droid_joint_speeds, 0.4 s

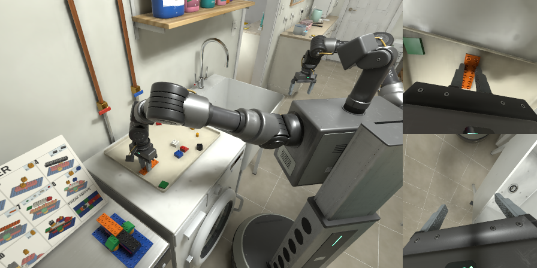R joints 120 16 -117 86 -75 30 156, 576 -173 142, 0 0 -100, 0 100 0, 110. L joints 22 119 -62 101 -48 20 47, 194 721 23, 0 1 -100, 66 75 1, 25. Torso joints 647. Base. Camera -460 598 733, 76 -14 -63, -15 -99 3

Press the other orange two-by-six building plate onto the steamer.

[0.00, 0.01, 0.00, 0.01, 0.00, 0.00, 0.00, 0.00, 0.00, 0.13, 0.08, 0.04, -0.06, 0.11, -0.03, 1.00, 0.000, 0.000, 0.000, 0.000]
